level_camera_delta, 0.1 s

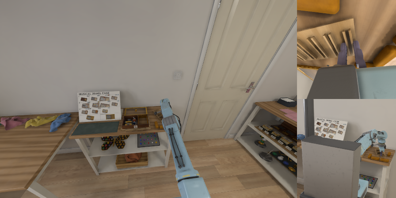R 162 710 786, 3 100 7, 42 5 -91, 16. Base. Camera 1534, 0 52 85, 100 0 0

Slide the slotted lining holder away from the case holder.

R488500508505515500497
